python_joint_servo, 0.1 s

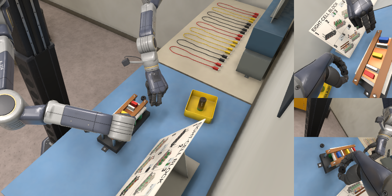R joints 29 68 -86 55 106 -87 -102, 496 -124 129, 0 0 -100, -58 81 0, 17, tips 15 31 124, 24 62 125, 6 65 125, -10 42 56, -22 41 51. L joints 45 71 -108 98 46 -45 39, 498 95 128, 0 0 -100, -85 52 0, 18, tips 15 -30 124, 24 -62 125, 7 -63 125, -10 -41 56, -22 -42 51. Torso joints 721. Base. Camera 830 -519 889, -34 59 -73, 83 55 5
right.servo_j([0.501, 1.189, -1.500, 0.960, 1.856, -1.524, -1.788])
right.gripper.move(0.017)
right.move_thumb(0.015, 0.031, 0.124)
right.move_index(0.024, 0.062, 0.125)
right.move_middle(0.006, 0.065, 0.125)
right.move_ring(-0.010, 0.042, 0.056)
right.move_little(-0.022, 0.041, 0.051)
left.servo_j([0.789, 1.244, -1.877, 1.709, 0.795, -0.778, 0.678])
left.gripper.move(0.018)
left.move_thumb(0.015, -0.030, 0.124)
left.move_index(0.024, -0.062, 0.125)
left.move_middle(0.007, -0.063, 0.125)
left.move_ring(-0.010, -0.041, 0.056)
left.move_little(-0.022, -0.042, 0.051)
torso.move(0.721)
base.move(0.000, 0.000, 0.000)

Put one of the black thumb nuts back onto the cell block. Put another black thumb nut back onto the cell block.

right.servo_j([0.374, 1.239, -1.549, 0.855, 1.863, -1.690, -2.098])
right.gripper.move(0.002)
right.move_thumb(0.015, 0.044, 0.121)
right.move_index(0.023, 0.057, 0.124)
right.move_middle(0.005, 0.058, 0.123)
right.move_ring(-0.011, 0.042, 0.056)
right.move_little(-0.021, 0.041, 0.052)
left.servo_j([0.743, 1.106, -1.804, 1.789, 0.491, -1.133, 1.125])
left.gripper.move(0.003)
left.move_thumb(0.016, -0.043, 0.120)
left.move_index(0.022, -0.055, 0.123)
left.move_middle(0.006, -0.057, 0.123)
left.move_ring(-0.010, -0.043, 0.056)
left.move_little(-0.021, -0.042, 0.051)
